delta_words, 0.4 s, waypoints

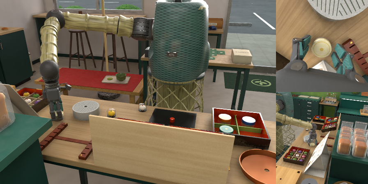R -410 587 1034, 0 100 1, 25 1 -97, 76. Base. Camera 1460, -1 42 91, 100 1 0

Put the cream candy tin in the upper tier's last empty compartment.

R up 1 tipaway 0 close 24 B500500500
